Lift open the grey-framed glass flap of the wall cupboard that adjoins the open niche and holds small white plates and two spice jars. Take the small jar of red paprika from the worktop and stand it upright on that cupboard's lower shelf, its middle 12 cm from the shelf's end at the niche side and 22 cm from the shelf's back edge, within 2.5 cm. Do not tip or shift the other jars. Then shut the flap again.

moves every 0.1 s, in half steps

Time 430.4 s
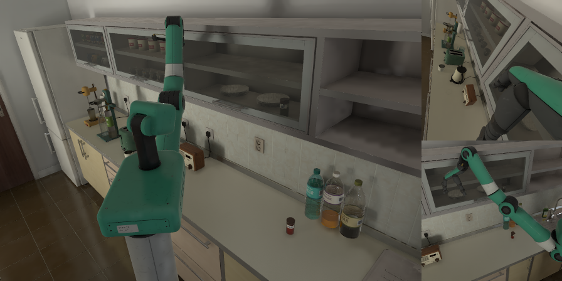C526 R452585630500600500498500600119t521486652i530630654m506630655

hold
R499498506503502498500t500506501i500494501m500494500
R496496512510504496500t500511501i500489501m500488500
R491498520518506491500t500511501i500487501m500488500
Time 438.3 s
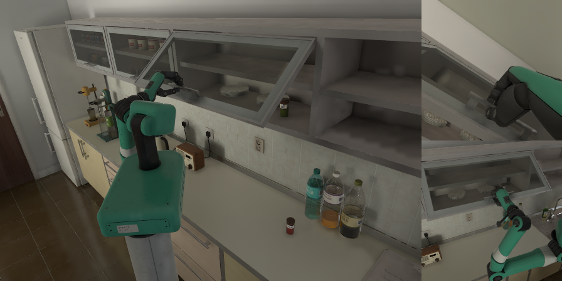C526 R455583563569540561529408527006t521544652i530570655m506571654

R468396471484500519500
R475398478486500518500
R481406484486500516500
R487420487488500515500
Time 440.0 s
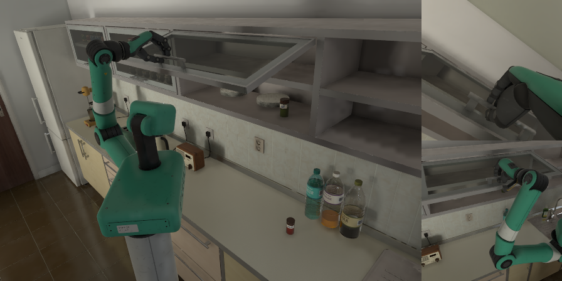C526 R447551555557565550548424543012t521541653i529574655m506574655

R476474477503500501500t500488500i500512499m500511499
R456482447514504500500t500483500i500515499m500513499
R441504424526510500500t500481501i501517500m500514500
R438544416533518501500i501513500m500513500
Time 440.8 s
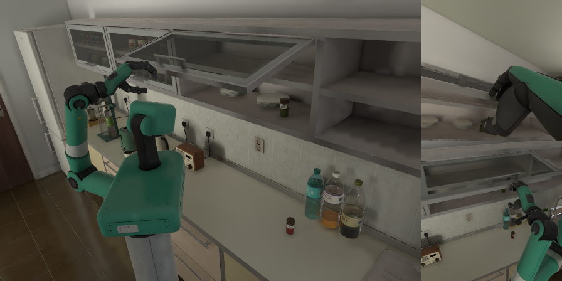C526 R432570533568546557555417501057t521519653i530597655m505597654

R527640525520526509500
R541636536518522510500
R550628542516520511500
R558622544516516511500
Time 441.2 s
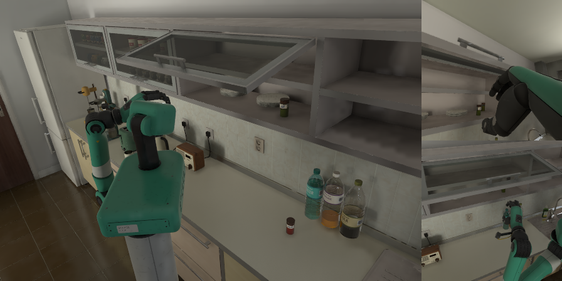C526 R442603541575541552559423476057t521519653i530597655m505597654

R565618544515514509500
R572614540514514510500
R577610537515512512500
R582608534516510511500
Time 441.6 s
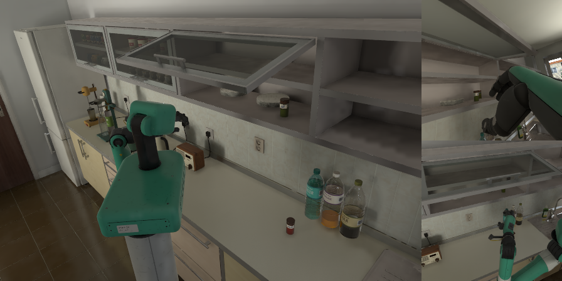C526 R459628550577540550561431461057t521519653i530597655m505597654

R586608529515510509500
R589606525514508510500
R590602520514508510500
R593602513514508510500
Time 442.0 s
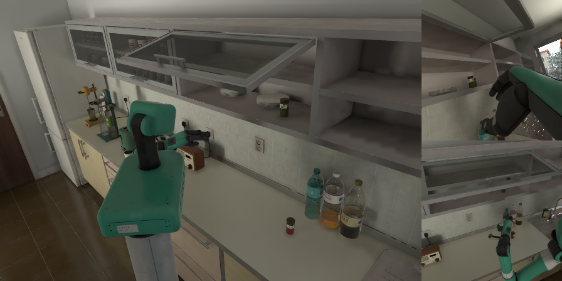C526 R479652555578539549562440450057t521519653i530597655m505597654

R593604510514506510500
R593602506514506510500
R593602501514506510500
R593604499512504509500
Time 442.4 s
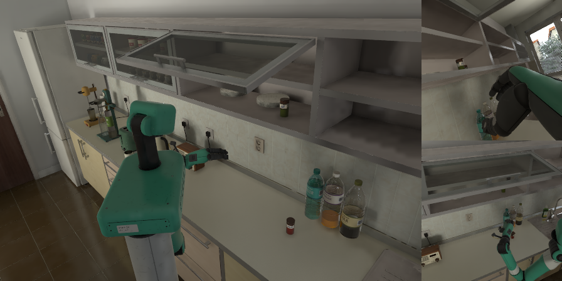C526 R501675556577539550564451441057t521519653i530597655m505597654

R592604497512502509500
R591604495512502509500
R590606494514502510500
R586608491515500509500
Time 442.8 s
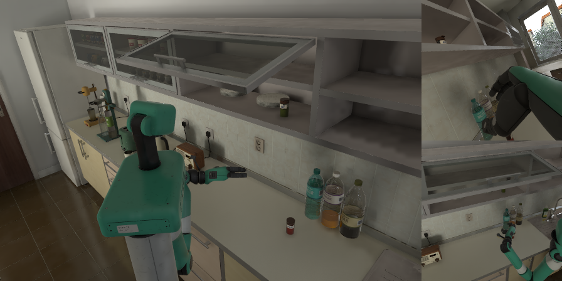C526 R521699554575539553566462435057t521519653i530597655m505597654

R587612488515498509500
R585612485515496509500
R583612482515494509500
R581612478515494509500
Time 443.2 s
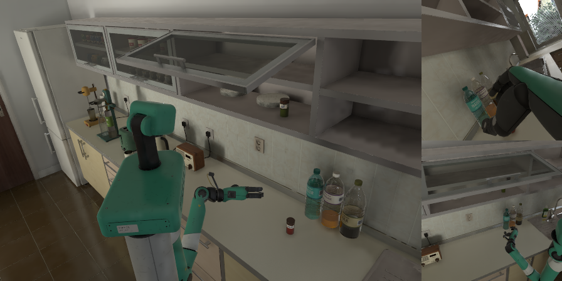C526 R540724550571537560570475433057t521519653i530597655m505597654

R579614475516494511500
R576614467518494510500
R573610459518496510500
R571608451518496510500
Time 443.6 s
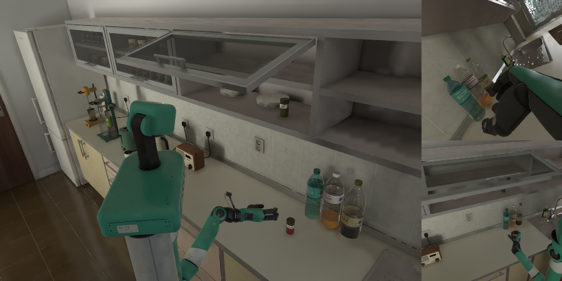C526 R554746543566535567574488433057t521519653i530597655m505597654

R566602447517496508500
R557586451512498504500
R546570460508500502500
R534552474506500501500
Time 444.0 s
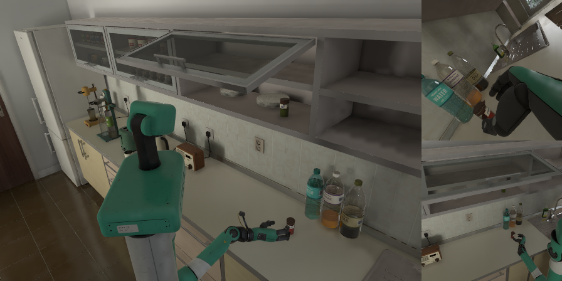C526 R568767531563530572575499434057t521519653i530597655m505597654

R524536490503500501500
R513518499
R503504501500502500500
hold
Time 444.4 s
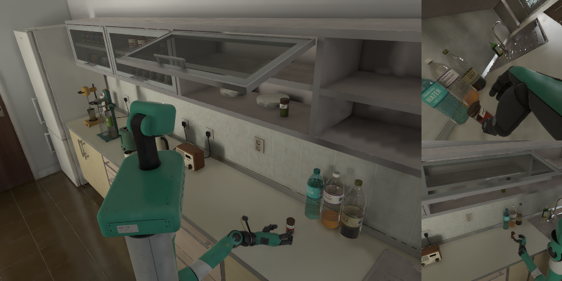C526 R570770530563529572575500434057t521519653i530597655m505597654

hold
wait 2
R501498502
hold
hold
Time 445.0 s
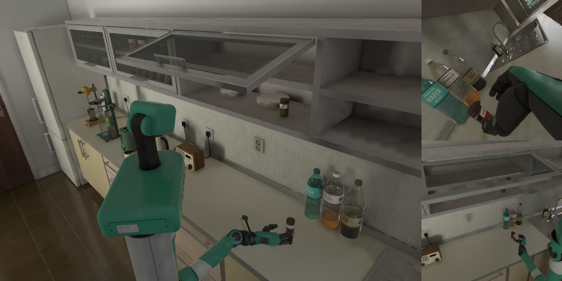C526 R570770530564529571575500434057t521519653i530597655m505597654

hold
R510508505
R521516511
R533520522
R537522533
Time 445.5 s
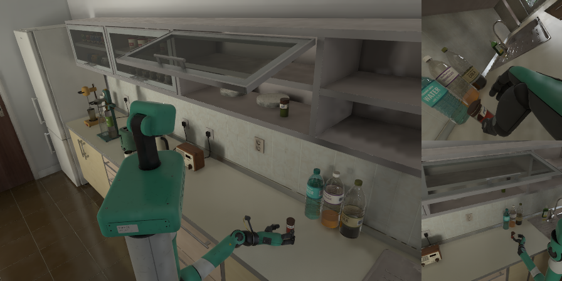C526 R574773533564529571575500434057t521519653i530597655m505597654

R539520540
R535516537
R528512530
R519510523
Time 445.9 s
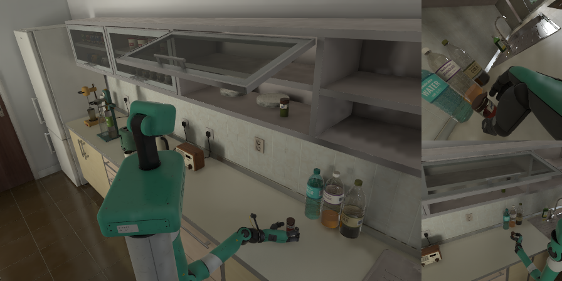C526 R582777541564529571575500434057t521519653i530597655m505597654

R513508518
R510504513
R506502506
hold
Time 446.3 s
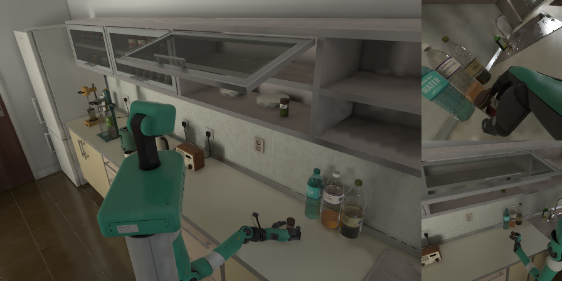C526 R585778544564529571575500434057t521519653i530597655m505597654

hold
R500500500
Rt500504500i500497500m500498500
Rt500506500i500495500m500496500
Ri500495500m500496500
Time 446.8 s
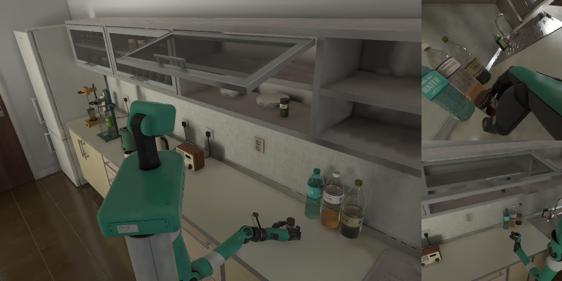C526 R585778544564529571575500434050t521523653i530594655m506594654

Rt500504500i500495500m500496500
Rt500503500i500495500m500496500
Rt500503500i500495500m500496500
Rt500503500i500495500m500496500
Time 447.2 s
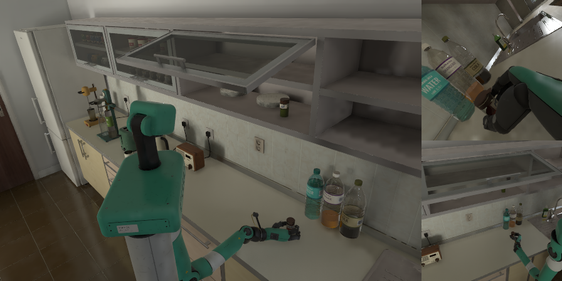C526 R585778544564529571575500434041t521527653i530587655m506589654

Rt500503500i500495500m500496500
Rt500503500i500495500m500496500
Rt500503500i500495500m500496500
Rt500499500i500499500m500496500
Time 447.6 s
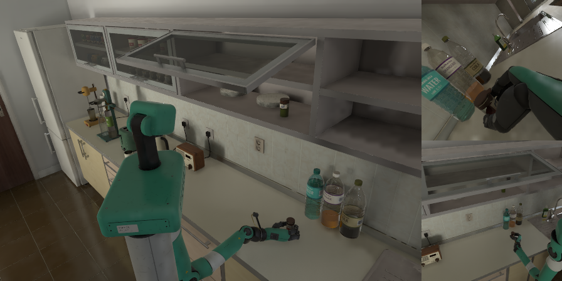C526 R585778544564529571575500434035t521529653i530583655m506585654

Rm500496500
Ri500501499m500496500
Rm500499500
Rt501510499i500493499m500499500
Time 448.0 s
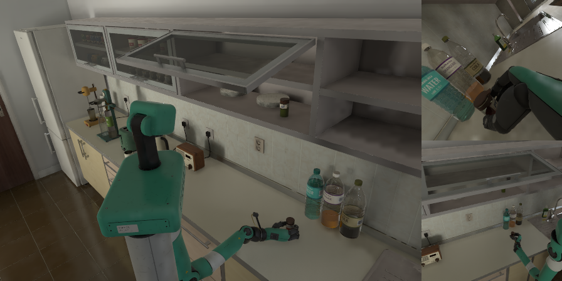C526 R585778544564529571575500434036t521527653i530584654m506582654

Rt502520496i500487497m500496498
R500496500t502526494i500484496m501493497
R497482499
R497462499i499483495m500491497
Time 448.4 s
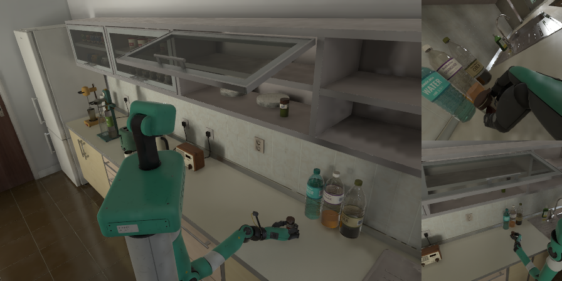C526 R584776544564529571575500433031t521530653i530581654m506582654

R493438500499504498500m500491497
R486414500499506498500
R478394499499506498500
R476384499499508498500
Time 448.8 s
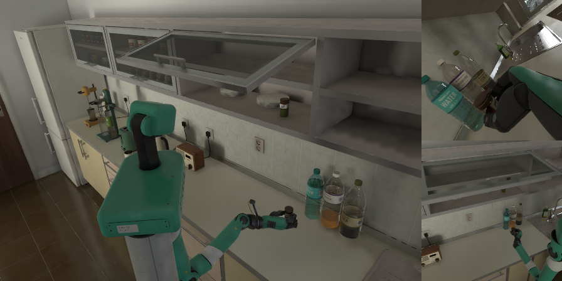C526 R581755543567529568572499430031t521530653i530581654m506582654

R473380498500508500500
R473378498500508500500
R474376500500506500500
R476376499500506500500
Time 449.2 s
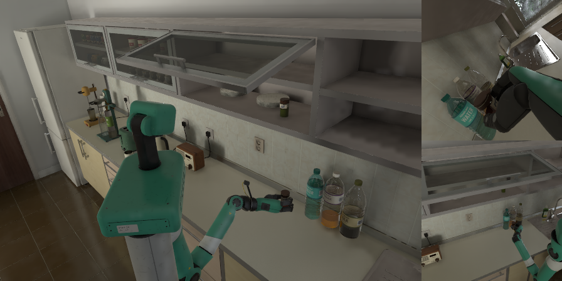C526 R575729543570530564568499426031t521530653i530581654m506581654

R475376497500508500500
R475378497500508500500
R474378495502506499500
R474378492501506497500
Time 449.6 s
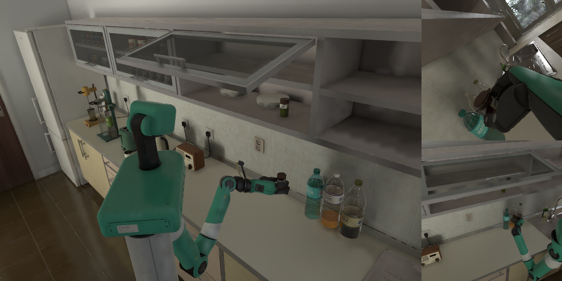C526 R569702541574529561564499423031t521530653i530581654m506581654

R473378491499506498500
R472378489500506500500
R474378488
R474378488502504499500
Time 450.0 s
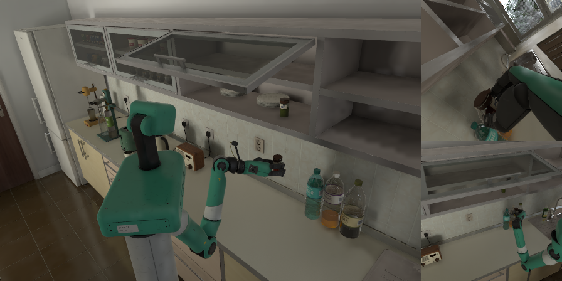C526 R563676539576529558561499421031t521530653i530581654m506581654

R475378490
R478378490
R481378493
R485378495
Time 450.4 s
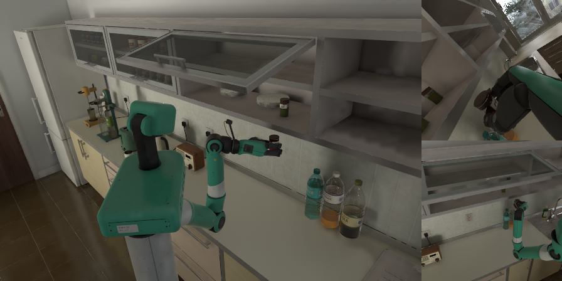C526 R558649537576529558560499420031t521530653i530581654m506581654

R491380496501500502500
R494384499
R498400501
R504418502501498497500
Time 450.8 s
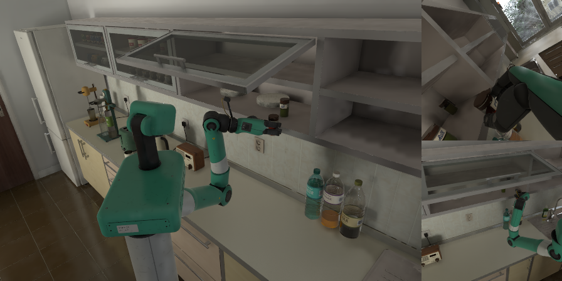C526 R557625537576530558560500420031t521530653i530581654m506581654

R508442505t503525493
R508462505
R504480502
hold
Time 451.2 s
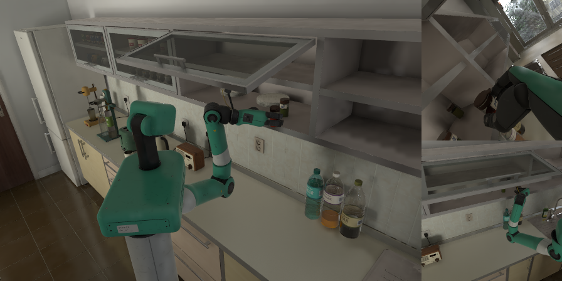C526 R558618537576529558561500421031t521530653i530581654m506582654

R500500500500500500500
hold
R503500501
R511500507
R525502517
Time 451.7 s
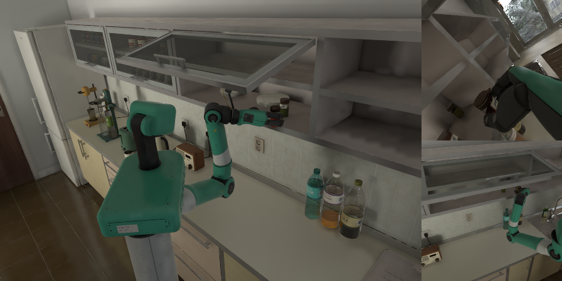C526 R559618538576529558561500421031t521530653i530581654m506582654

R541504529
R556504538
R568504545502500499500
R574504548
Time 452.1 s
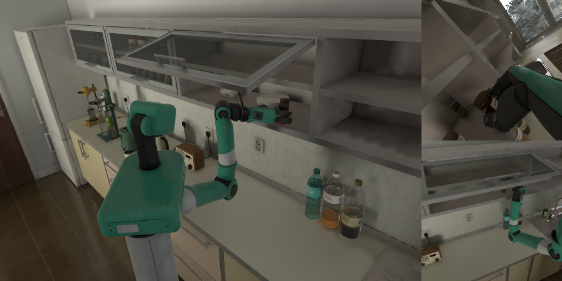C526 R571619546576529558561500420031t521530653i530581654m506582654

R572504547
R564502543
R552502534
R542506526
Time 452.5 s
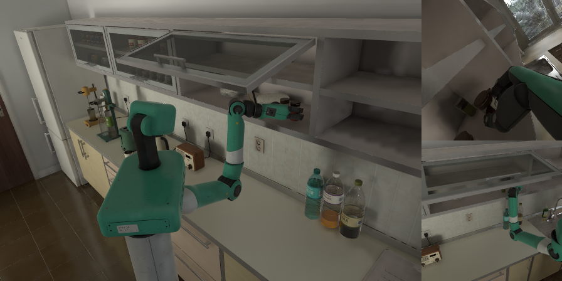C526 R586620555576529558561500421031t521530653i530581654m506582654

R528510518
R514514510
R505514504
R501512502
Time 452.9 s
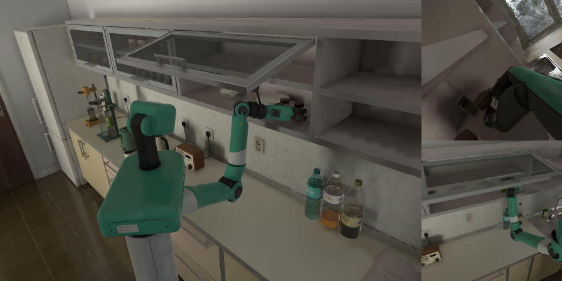C526 R590623558576529558561500421031t521530653i530581654m506582654

R500506500
hold
R500504500500500500500
hold
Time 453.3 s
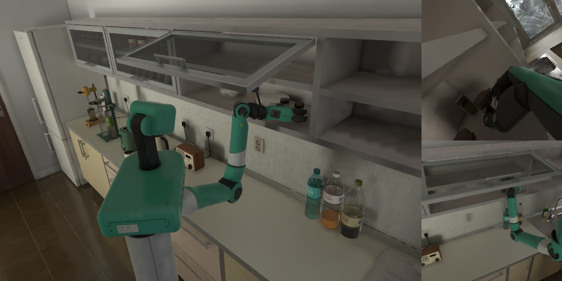C526 R590624558576528558561500421030t522530653i530581654m506582654

Rt502518496i500487497m500494499
R500502500t501506499i500496499m500498499
R500500500t500499500i500501500m500501500
Rt500499500
Rt500499500i500502500m500502500
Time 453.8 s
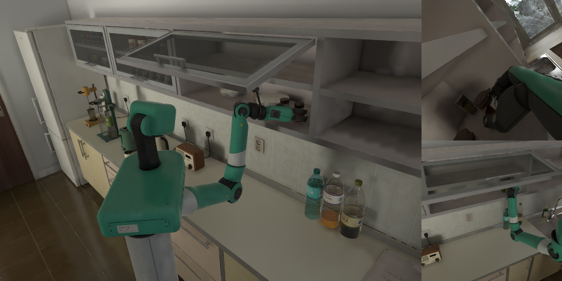C526 R590624558576528558561500421035t522528653i530583655m506583654

Rt500498500i500502500m500502500
R497500499t500495500i500507500m500507500
R488498491t500491500i500510500m500510500
R474494481t500495500
R455488469t500498500
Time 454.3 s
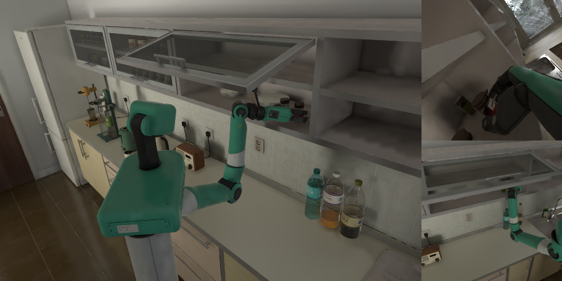C526 R588624557576528558561500421049t522522653i530591655m506591654

R434484461497500499500t500501500
R411474466491500496500
R395468475487498494500
R386468486484498493500
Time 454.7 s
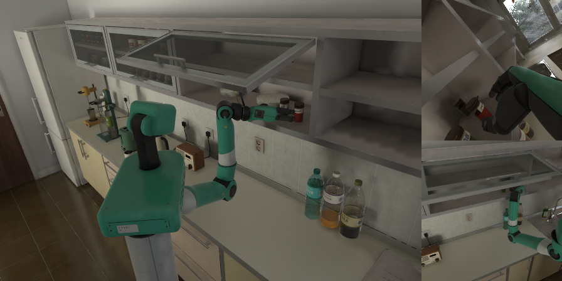C526 R568618549576529558562494421052t522522653i530594655m506594654

R384470492481498493500
R382472496480496494500
R381476494480494494500
R381480494480494494500
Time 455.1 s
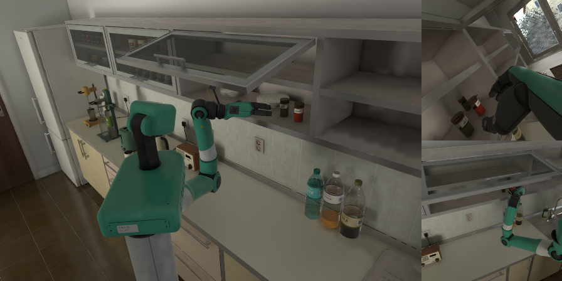C526 R542613547576533556563479425052t522522653i530594655m506594654

R381482494480494494500
R379482490479494492500
R379484488479492492500
R380484485479490492500
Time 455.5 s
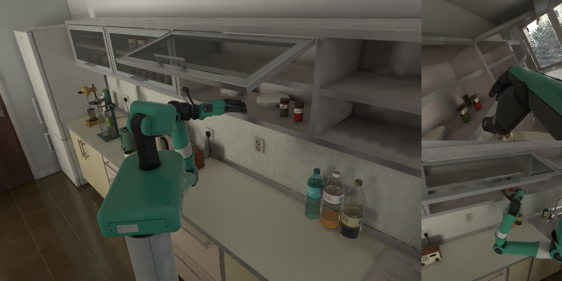C526 R516609545575537554565465433052t522522653i530594655m506594654

R382484484480490491500
R384480480480490491500
R384478476479490492500
R386472472479488492500
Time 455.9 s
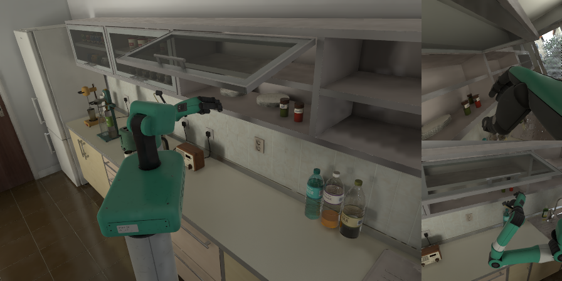C526 R493606541574540554567453443052t522522653i530594655m506594654

R387468469478486490500
R390460467477484489500
R392452466477484489500
R399444466474482488500
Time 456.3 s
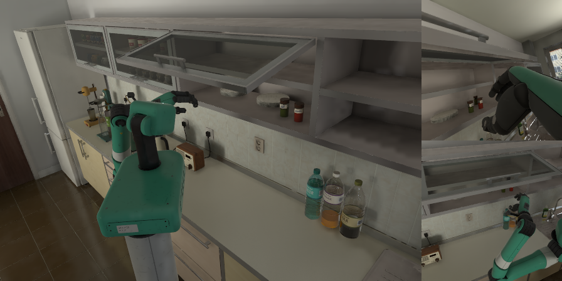C526 R469599534571544555569439460052t522522653i530594655m506594654

R403434466473480486500
R412422472473478486500
R420410481470476486500
R434402496470476486500
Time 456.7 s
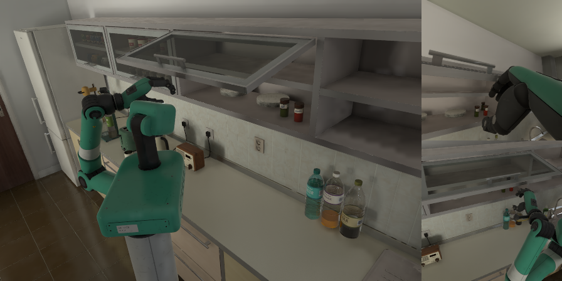C526 R446581527565550556566426489052t522522653i530594655m506594654

R445398510471476487500
R462396533471476487500
R476396552471474487500
R497404570472476489500
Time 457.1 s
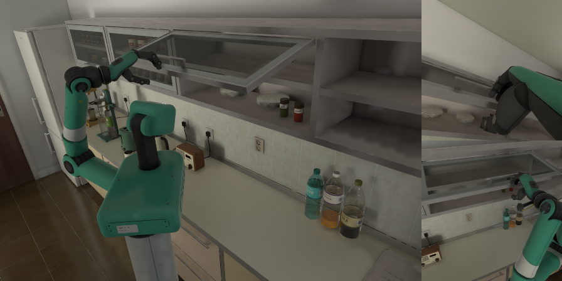C526 R437559533560558555559421518052t522522653i530594655m506594654

R511418575473478491500
R523436571478482490500
R528452560484486493500
R526468545491490496500
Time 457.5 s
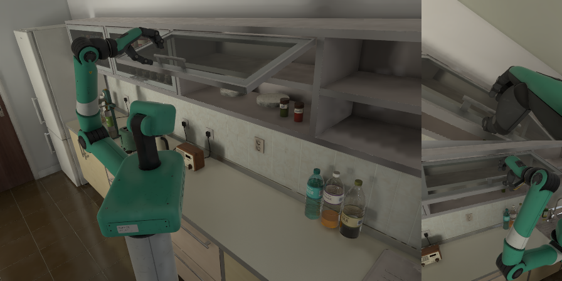C526 R440545548558564550550423540052t522522653i530594655m506594654

R521482530494494499500
R511490514499496498500
hold
hold
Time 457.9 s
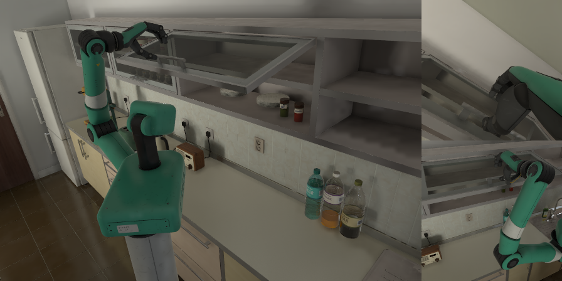C526 R443543552557565550549424543052t522522653i530594655m506594654

hold
R509512511
R519522519
R526530524
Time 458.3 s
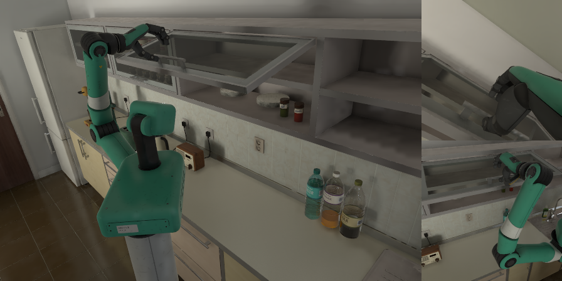C526 R445545554557565551548424543052t522522653i530594655m506594654

R525534522
R521546518504500495500
R515560512510500489500
R513582513514500484500
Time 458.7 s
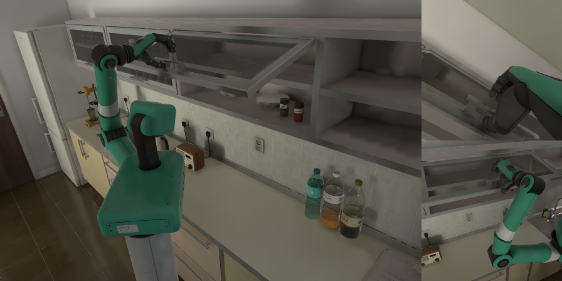C526 R450555558559560553545420540050t522524653i530594655m506594654

R519600519516502481500
R527606525517502478500t500497500
R532606529519502477500
R540602534520502478500t500496500
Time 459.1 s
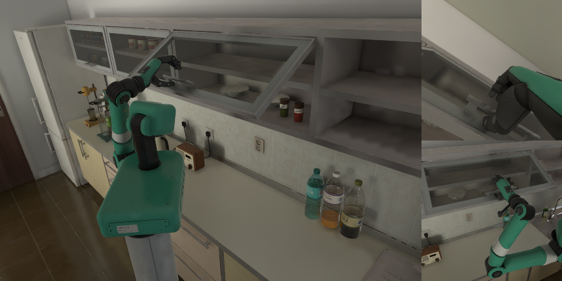C526 R455576563568542560531409528049t522524653i530594655m506594654

R542596537518500479500
R547592541518500479500t500495501
R552588546518500479500
R558584551518500479500t499494501
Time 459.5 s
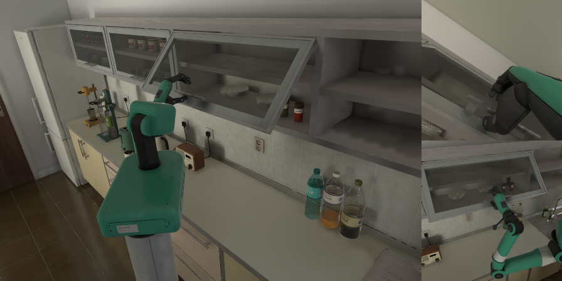C526 R465595571573522565516402514050t522524653i530594655m506594654

R563580555520502478500
R568574561520502478500t499494501
R572570566519500477500
R575562569519500477500
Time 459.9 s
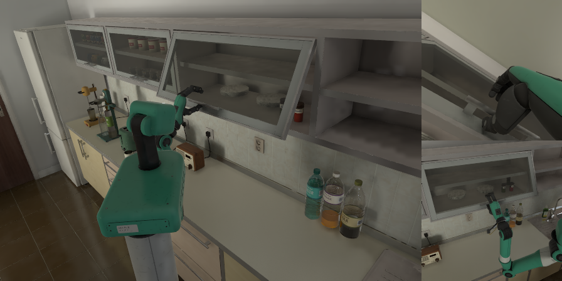C526 R477608582575503566502400501051t522522654i530594655m506594654

R578556569521500477500t499495500
R574546567520500478500
R568538564515500479500
R555526555513500483500t500498500
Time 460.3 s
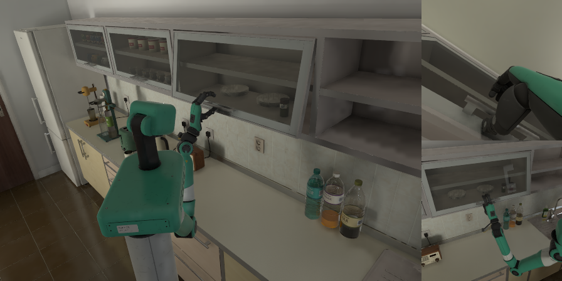C526 R495618597574479564484402485055t521519654i530594655m506594654

R542518542509498488500t500499500
R530508529506498491500t500501500
R522504520506500494500
R514504515t500502499
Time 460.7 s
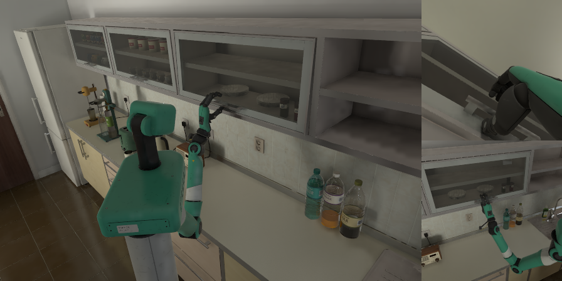C526 R502621604572469563477405480055t521519654i530594655m506594654

R509504511501500497500t500502499
R507502507t501502499
R508500505502498499500
R508500505t501501500
